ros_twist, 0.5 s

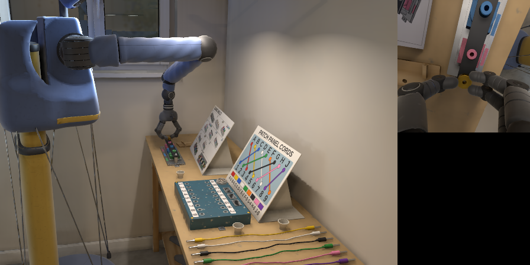R 609 60 922, 0 -1 -100, -100 4 0, 19, tips 0 -22 158, 15 20 159, -15 19 159. Base. Camera -225 -1920 1566, 45 85 -27, 89 -46 2

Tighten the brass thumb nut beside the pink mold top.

twist: {linear: {x: -0.001, y: -0.001, z: 0.000}, angular: {x: 0.01, y: -0.02, z: -1.72}}
gripper: {position: 0.004}
thumb: {thumb_x: 0.000, thumb_y: 0.002, thumb_z: 0.000}
index: {index_x: 0.000, index_y: 0.000, index_z: 0.000}
middle: {middle_x: 0.000, middle_y: 0.000, middle_z: 0.000}
cmd_vel: {linear: {x: 0.000, y: 0.000}, angular: {z: 0.000}}
